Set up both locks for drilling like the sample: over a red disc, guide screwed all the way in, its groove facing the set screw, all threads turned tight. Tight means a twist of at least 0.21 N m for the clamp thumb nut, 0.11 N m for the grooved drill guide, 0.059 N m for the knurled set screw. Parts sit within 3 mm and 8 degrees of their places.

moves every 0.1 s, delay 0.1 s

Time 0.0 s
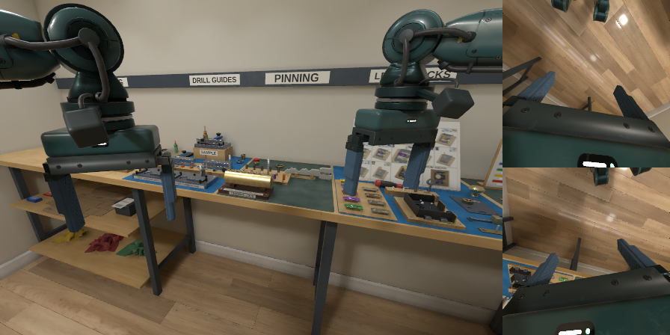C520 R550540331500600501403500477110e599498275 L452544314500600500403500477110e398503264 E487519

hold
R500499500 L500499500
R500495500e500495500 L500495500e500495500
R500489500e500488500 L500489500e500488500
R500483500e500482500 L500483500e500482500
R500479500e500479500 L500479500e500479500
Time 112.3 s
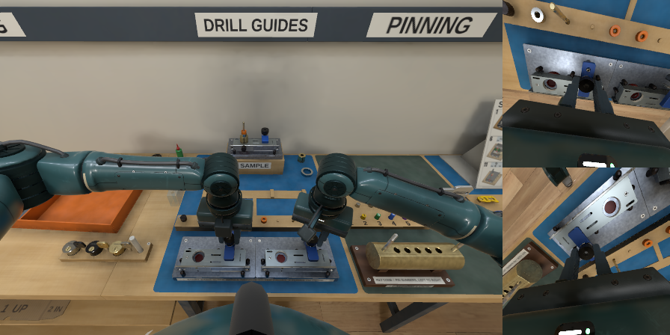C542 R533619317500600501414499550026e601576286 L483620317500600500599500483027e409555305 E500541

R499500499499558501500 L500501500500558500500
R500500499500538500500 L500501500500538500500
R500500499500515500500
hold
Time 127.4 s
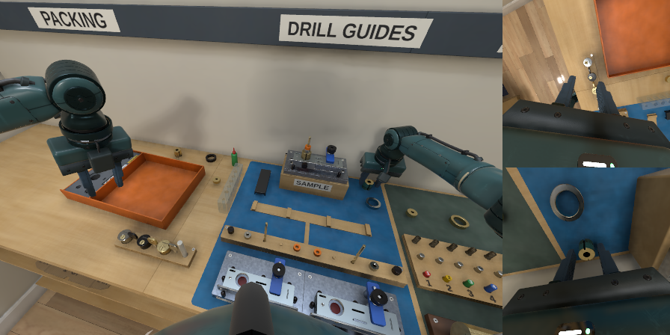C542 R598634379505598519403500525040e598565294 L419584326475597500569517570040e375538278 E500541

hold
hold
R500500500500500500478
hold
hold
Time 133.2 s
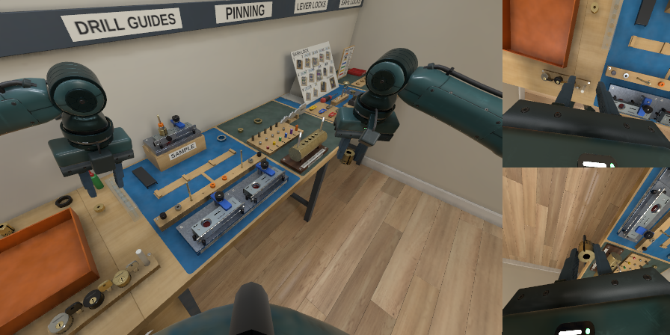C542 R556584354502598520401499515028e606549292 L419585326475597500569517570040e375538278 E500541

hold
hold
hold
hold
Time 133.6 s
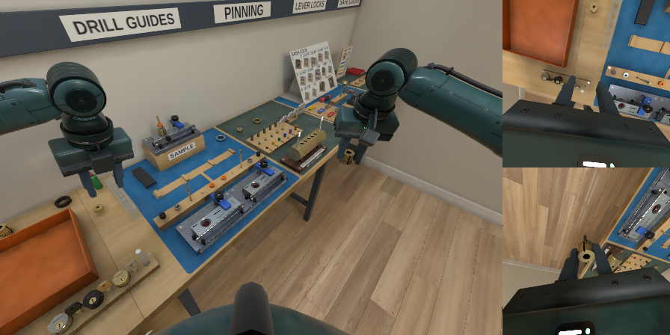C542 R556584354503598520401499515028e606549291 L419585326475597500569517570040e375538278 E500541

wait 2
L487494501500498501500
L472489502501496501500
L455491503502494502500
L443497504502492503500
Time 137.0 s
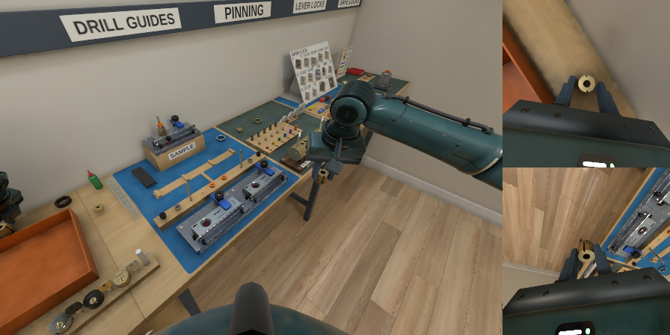C542 R539596346502598520401500511028e601554295 L317635332452588499498500600040e371556270 E500541

R491516496
R497506498
hold
hold
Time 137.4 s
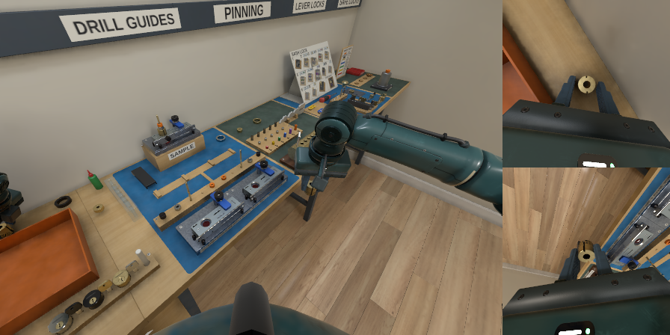C542 R535602344502598520400500510028e598559296 L316635332452588499498500600040e372557270 E500541

hold
hold
L500500500500500500478
hold
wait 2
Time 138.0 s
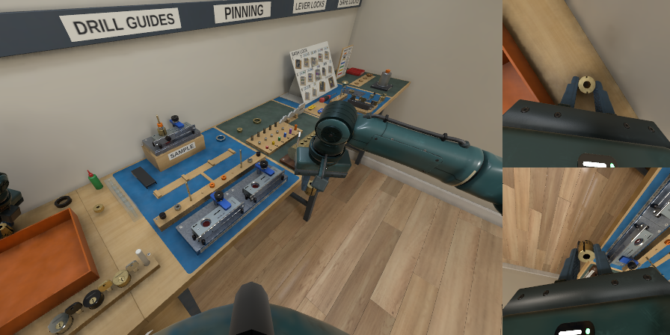C542 R535602344502598520400500510028e598559296 L316635332452588499498500600029e372557270 E500541

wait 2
L500492500
L500478501499502499500
L502461501499505498500
L507448501499508497500
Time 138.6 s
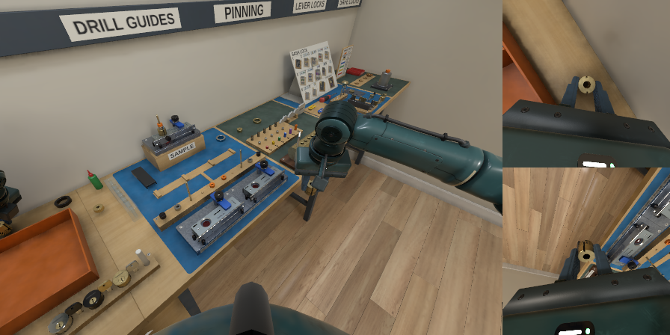C542 R535602344502598520400500510028e599558296 L317631332452588499499501600028e371555269 E500541

L513442500498510497500
L520442500498511496500
L528447501497512496500
L536452501497513496500
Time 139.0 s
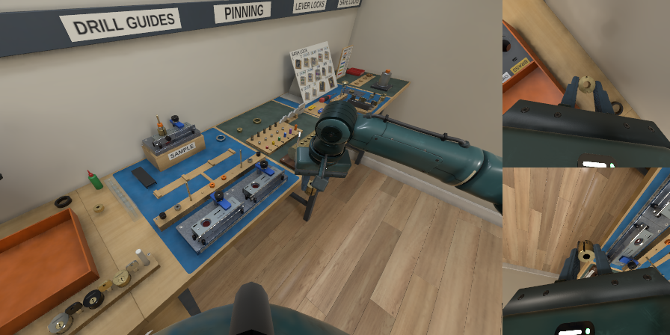C542 R535602344502598520400500510028e599558296 L322609332457590504513502599028e366546259 E500541

L545459501498514496500
L551467500498515496500
L556476500498515496500
Re500500500 L559484501498515496500e499494496
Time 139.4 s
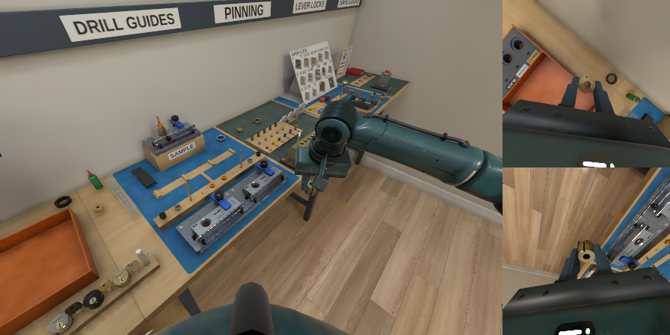C542 R535602344502598520400500510028e598559296 L339591333463592509533504594028e364543253 E500541

L562490501499515496500
L563495501499516496500
L563499500499515497500
L564501501499515497500
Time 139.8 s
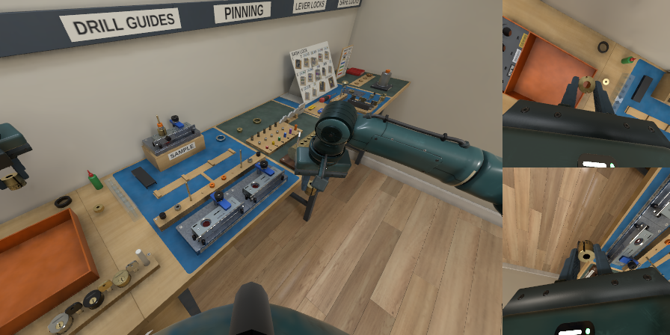C542 R535602344502598520400500510028e598559296 L364586333470594515553503585028e364541252 E500541

L564501501499514497500
L563501500500513497500
L562500500501512498500e508495521
L560500500500511498500
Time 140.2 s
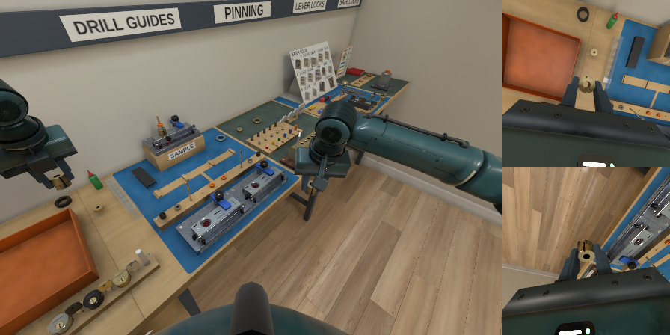C542 R535602344502598520400500510028e598559296 L390586334477595520569502572028e365541258 E500541

L553500500500509499500
L541501500500506499500
L525500500501503499500
L511499500
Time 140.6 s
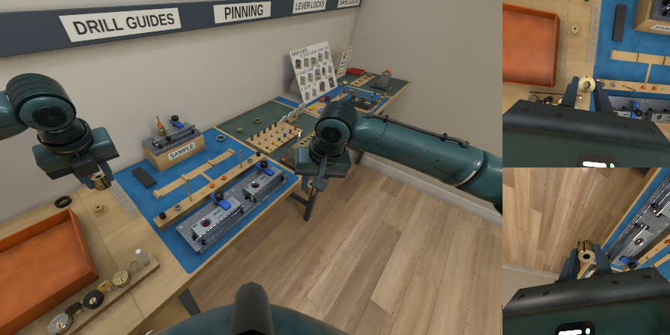C542 R535602344502598520400500510028e598559296 L412587334481595523578501563028e369540268 E500541

hold
L500500500
hold
B500499501
B501497504
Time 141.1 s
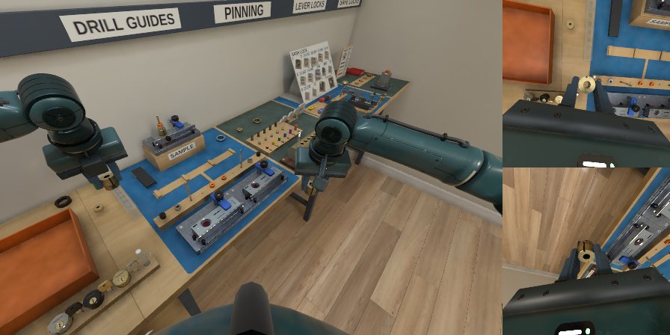C542 R535602344502598520400500510028e598559296 L415587334482595524578500562028e370540270 E500541

B502493509
B503489514
B505485519
B506482524
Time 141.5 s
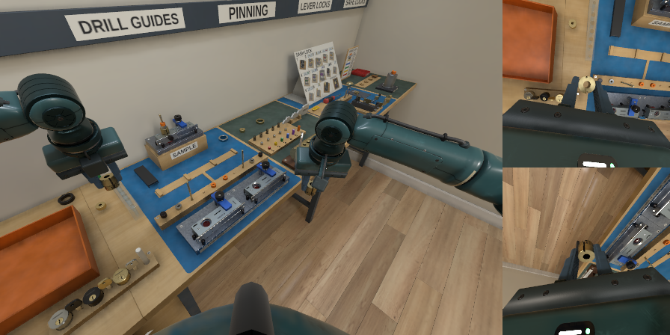C542 R535602344502598520400500510028e598559295 L415587334482595524578500562028e370540271 E500541

B507478529
B507475533
B508472536
B510470539
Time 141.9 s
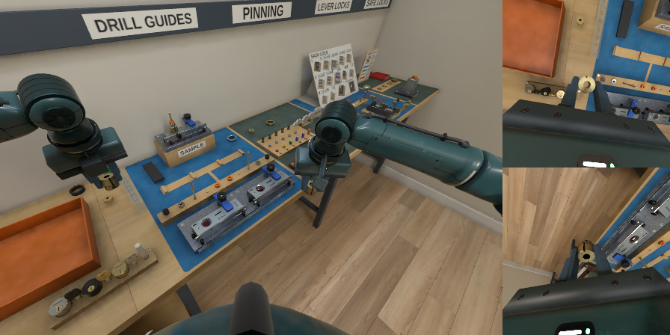C542 R535602344502598520400500510028e598559294 L415587334482595524578499562028e370540271 E500541

B511468542
B511466545
B512464548
B512462549
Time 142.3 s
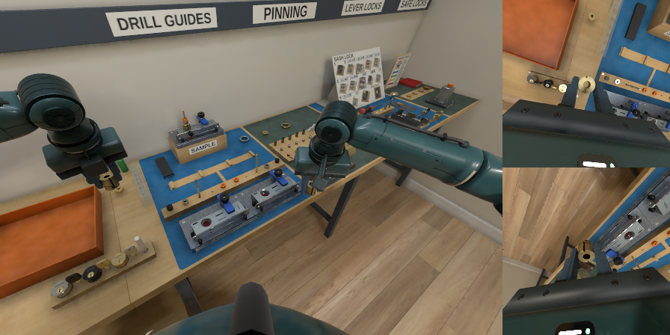C542 R535602344502598520400500510028e598559294 L415587334482595524578499562028e369540272 E500541

B513461551
B513461552
B513461553
B513460552
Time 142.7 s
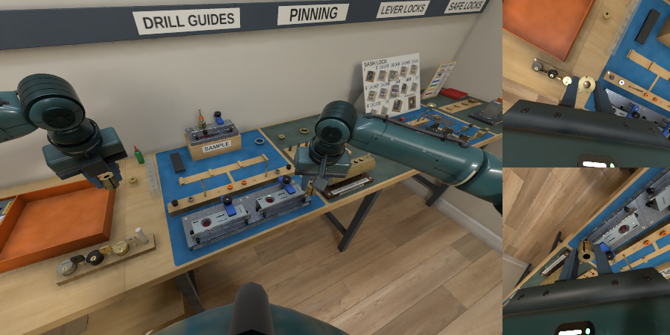C542 R535602344502598520400500510028e598559294 L415586334482595524578499562028e369540272 E500541

B513461551
B513462550
B512463549
B511464547
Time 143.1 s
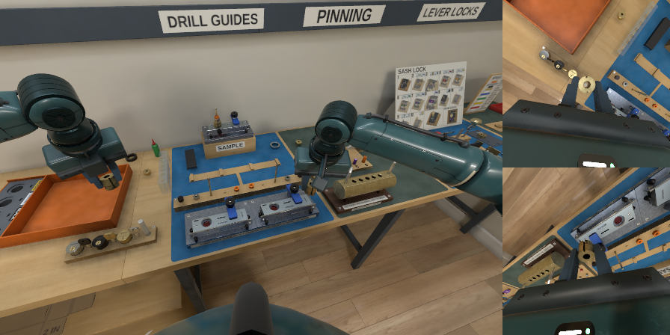C542 R535602344502598520400500510028e598559294 L415586334482595524578500562028e369540272 E500541

B511466545
B511468542
B510470539
B508473536
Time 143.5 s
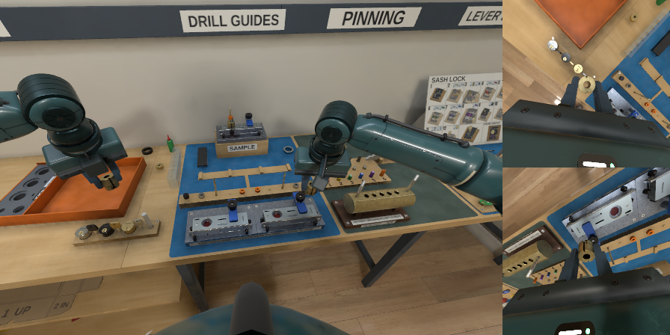C542 R535602344502598520400500510028e598559294 L415587334482595524578499562028e369540271 E500541

B507476531
B506479527
B505483522
B504486518
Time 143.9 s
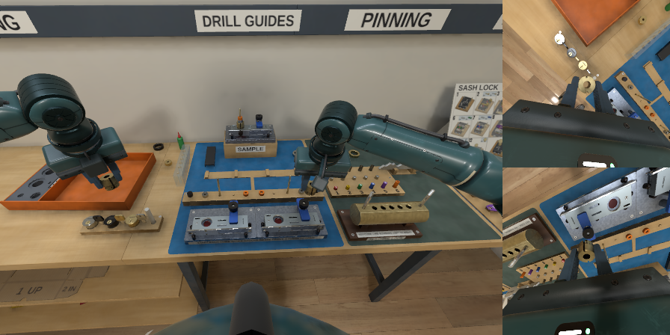C542 R535602344502598520400500510028e598559295 L415586334482595524578500562028e370540271 E500541

B503490514
B502494509
hold
hold
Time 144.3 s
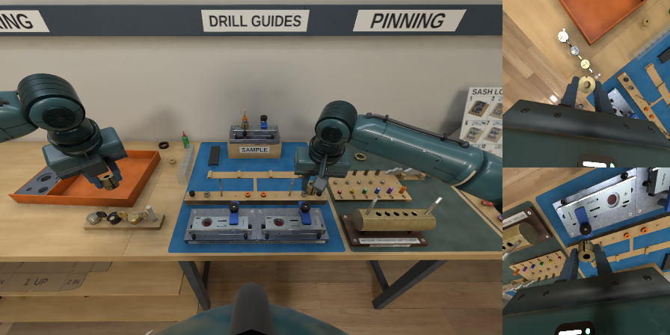C542 R535602344502598520400500510028e598559296 L415587334481595524578500562028e370540270 E500541

hold
hold
hold
R487505493500499500500 L511494500500504500500
R474512486500498500500 L525489499501508499500
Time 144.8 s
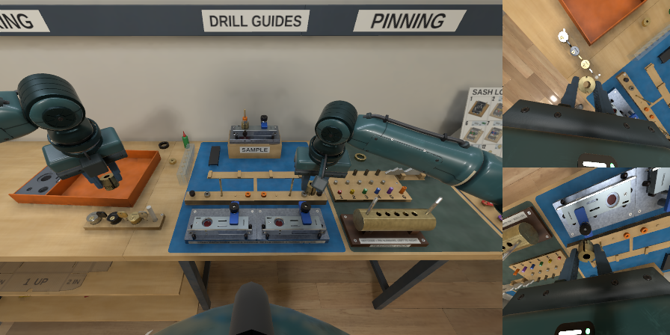C542 R535602344502598520400500510028e598559296 L415587334482595524578500562028e370540270 E500541

R462520480500497500500 L542490499502514499500
R459524479501496501500 L554496500502518499500
R465523482501496501500 L561500500503522499500
R478520488 L562502500504524499500e524498530
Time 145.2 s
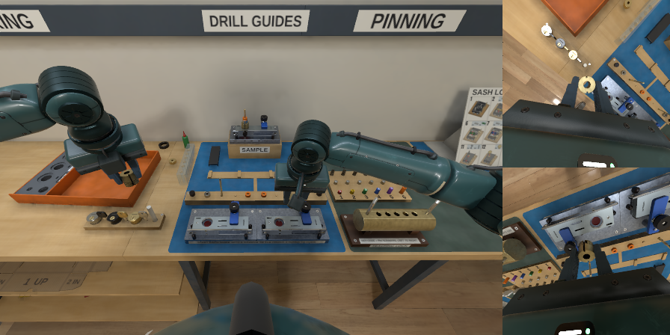C542 R521610337501598521400500506028e591564300 L431583334487595529588498547028e375539278 E500541

R490513494 L560508499505525500500e524500528
R497507498 L556516499506525500500e524504525
R500502500 L546531499507524500500
L533545500507523501500
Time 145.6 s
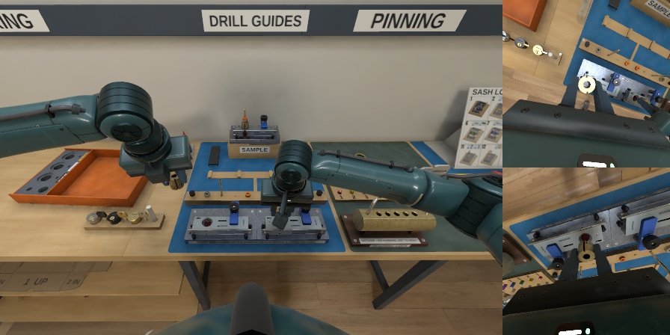C542 R515616334500598521400499504028e587567300 L456587334499593538599496513028e385539290 E500541

L517553500507521502500
L507554500506518502500
L501545500505513501500
L499533500503507500500
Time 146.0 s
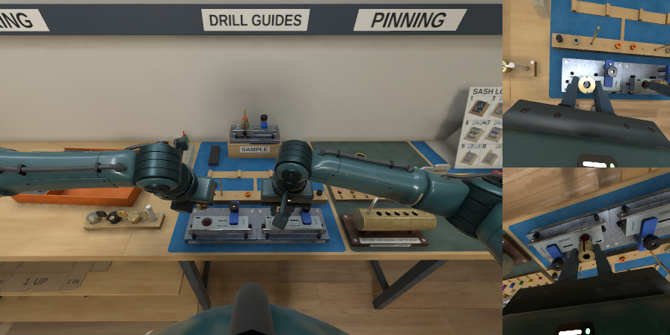C542 R515616334500598521400499504028e587567300 L466607334509589545598499483028e388549292 E500541

L499519500501503500500
L499509500
hold
hold
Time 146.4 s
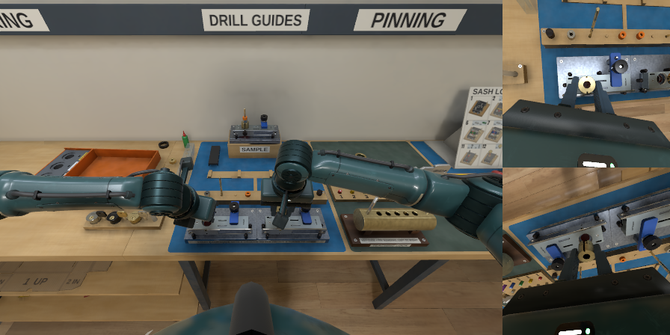C542 R515616334500598521400499504028e587567300 L466616334512588547597500475028e387554291 E500541

hold
R500504500499500495500 L500504500502500505500
R499509500499500490500 L500508500503500509500
R499510500499500488500e480497509 L500510500503500511500
R499508500500500490500e483498507 L499509500503500509500
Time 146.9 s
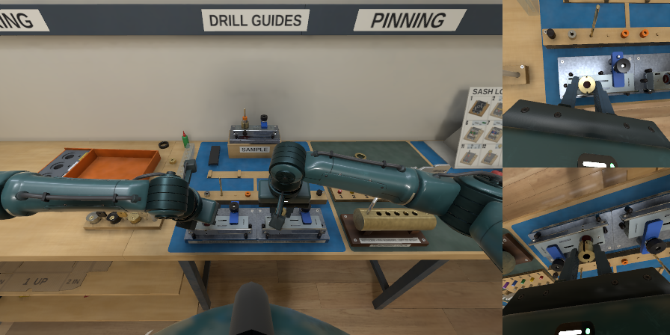C542 R515618334507598520400506504028e583568302 L465618334506587548597507476028e390555293 E500541

R499506499500500494500e490499504 L500507499502500506500
R500506499 L500506499
R500504500 L500503500
R500503500 L500503500
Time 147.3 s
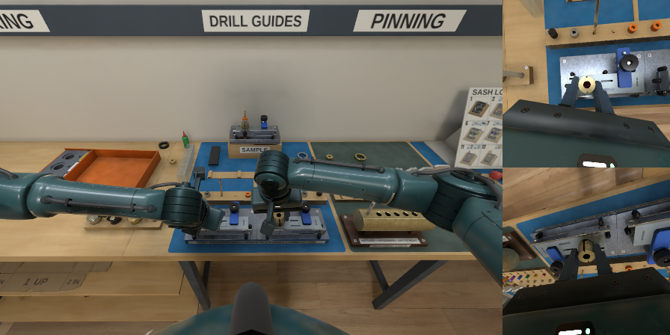C542 R515621334516597519401516504028e579568304 L465622334498586551596516476028e394556296 E500541

R499502500500500502500 L501501499500500498500
R499501500500500504500 L500501499499500496500
R499501500500500507500 L500502499498500494500
R499501500501500509500 L500502499497500492500
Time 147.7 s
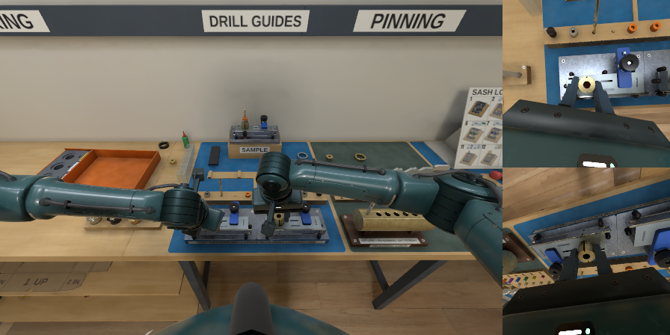C542 R515622334514597519401513504028e580568303 L465623334501586551596513476028e393557295 E500541

R500501500501500509500 L500502500498500492500
R500501500501501508500 L500501499498502493500
R500501499500505504500 L500501499499506496500
R500501499500510502500 L500501499499511498500
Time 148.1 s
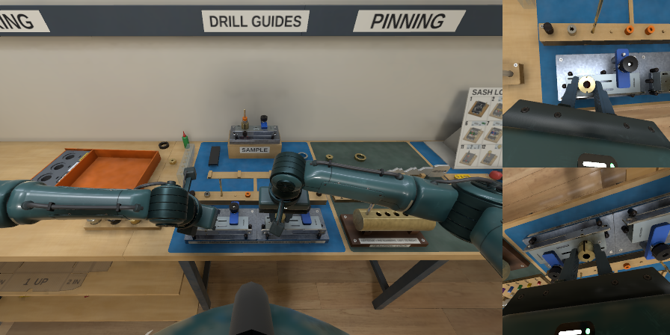C542 R515622334502598521400501505029e586570300 L465623335511587548597502475028e388557291 E500541

R500499499499513500500 L500499499499513500500
R500498500499513500500 L500497499500513500500
R500497500500509500500 L500497499500508500500
hold
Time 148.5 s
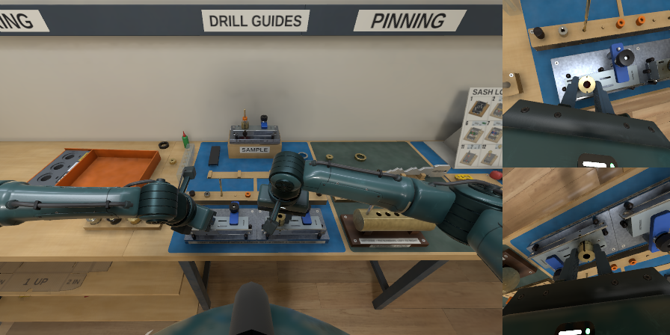C542 R515622334504598519402500521028e584571300 L465623334520587545591500459028e385555288 E500541

hold
R500499499500500500500 L500499499
hold
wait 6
R500499500500500500510 L500499500500500500510
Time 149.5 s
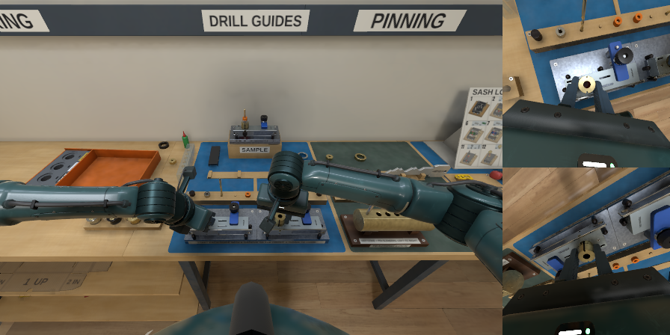C542 R515622334505598519403500524028e584571300 L465623334521587545590500457028e385555288 E500541

R500500500500500500509 L500500500500500500509
hold
L500500500
hold
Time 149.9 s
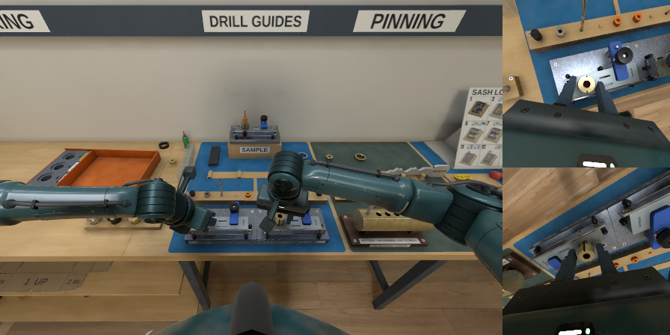C542 R515622334505598519403500524037e584571300 L465623334521587545590500457037e385555288 E500541

R500499499498488498500 L500499500494490497500
R500498500496469496500 L499498500486473492500
R500498501494455494500 L499498500481461489500
R500500500493451494500 L500500500480457490500
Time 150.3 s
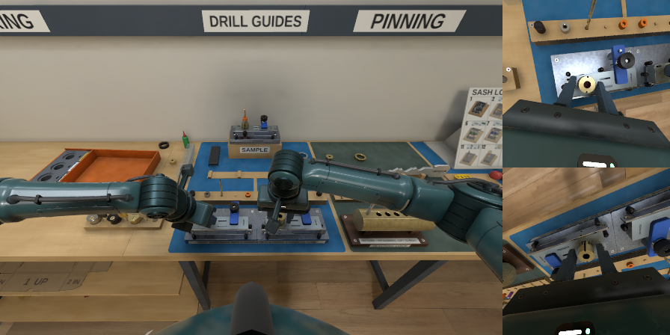C542 R515622334504598518400503504037e584570301 L465622334518590540596492474037e386555289 E500541

R500500500493451495500 L500501500481456492500
R500500500493451496500e501487504 L501500500482454494500
R501500500494450497500 L500500500483454496500
R500500500494450498500 L500500500484454498500e515502511
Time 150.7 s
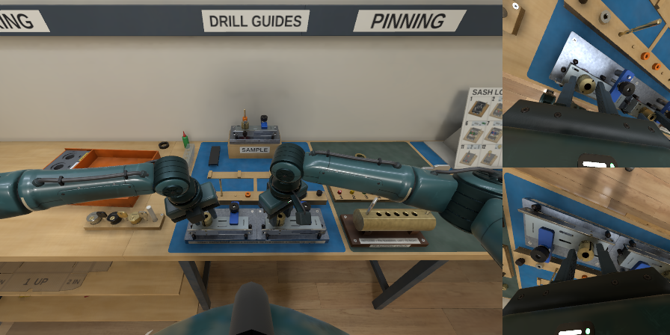C542 R515622334502599510422508438037e584565302 L465622334510597523590481540037e391558293 E500541

R500500500494450499500 L500501500485453500500
R500500500495451500500 L500500500487453502500
R500500500496451500500 L500500499490453502500
R500500500498451499500 L500500500495453501500
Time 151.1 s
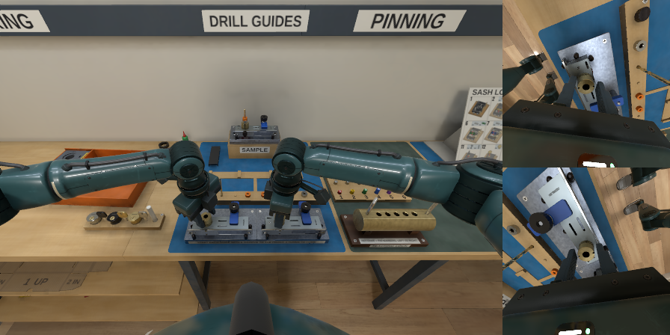C542 R515622334500600502482502402037e584562303 L465623334502600505543495590037e398560297 E500541

R500500500500450500500 L500501500499452500500
R500500500500450500500e501492502 L500500500500452500500e500503499
R501500500500450500500 L500500500500453499500
R500500500500450500500 L500500501500453499500
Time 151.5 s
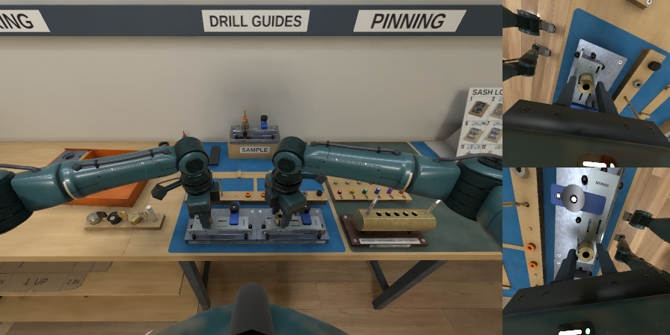C542 R516622334500600500551501414037e584560304 L465623334500600501477499597037e399562298 E500541

R500500500500450500500 L500500500500452500500
R500500500501450500500 L500500500500452500500
R500500500501450500500 L500500500500453500500e501504499
R500500500500450500500 L500500500500453500500
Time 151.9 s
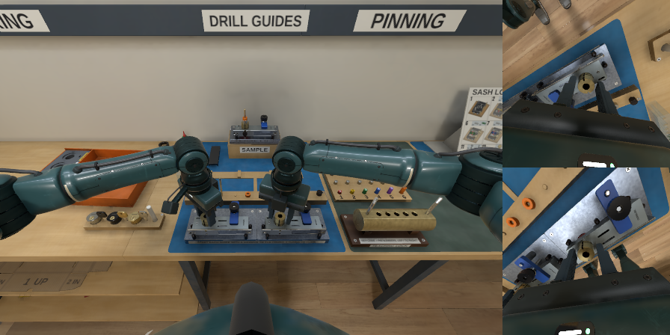C542 R516622334500600501595500469037e584558304 L465622334500600501420500561037e399565297 E500541

R500499500500450500500e499492502 L500499500500452500500
R500500500500450500500 L500500500500452499500
R500500500500451500500 L500500500500453499500
R500500500500451500500 L500500500500452500500
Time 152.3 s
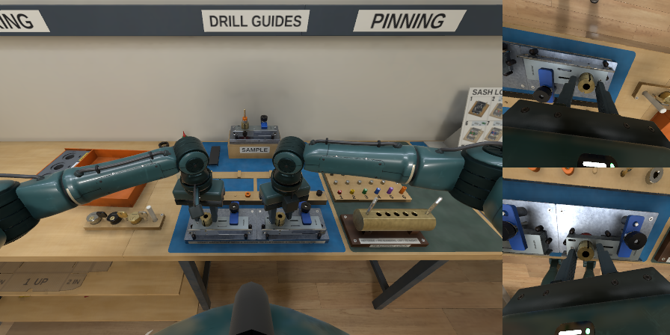C542 R516622334500600501592500539037e584555305 L465623334500600501400500497037e400567296 E500541

R500500501500463500500 L500501500500452500500e502505499
R500500500500482500500 L500500500500453499500
L500500500500453499500
L500500500500453500500
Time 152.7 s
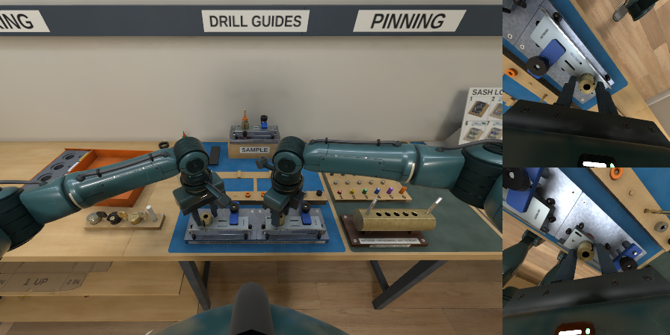C542 R515622334500600501561500579037e584555305 L465623334500600501425501434037e400570296 E500541

L500500500500464500500
L500500500500483500500
hold
hold
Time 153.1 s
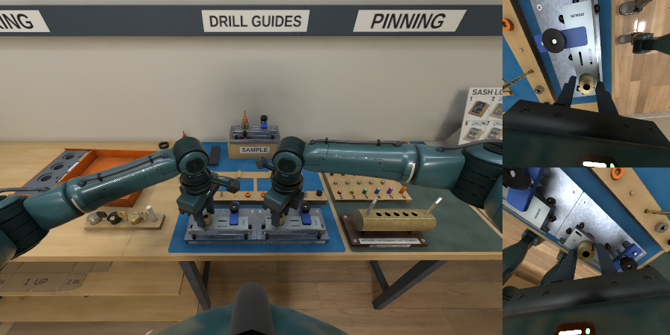C542 R515622334500600501561500579037e584555305 L465623334500600501465501406037e401573295 E500541

R500500500500524500481 L500500500500524500481e498493502
R500500500500549500500 L500500500500548500500
R500500500500561500500e499503500 L500500500500559501500
R500501500500562500500 L500500500500559500500
